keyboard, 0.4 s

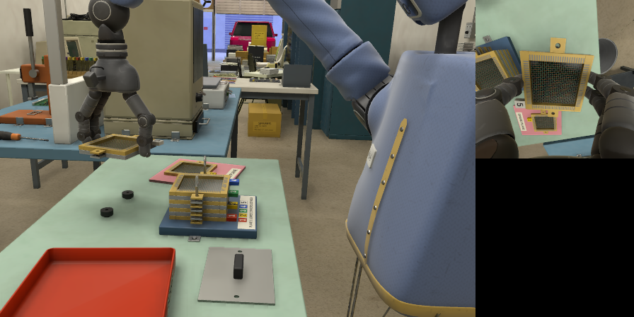R -246 233 858, 1 100 -1, -93 1 37, 106, tips 0 -65 177, 15 64 178, -15 64 179. Base. Camera 379, 1 29 96, 100 -3 0

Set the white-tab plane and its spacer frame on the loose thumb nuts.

> a5 f34 w1 x15
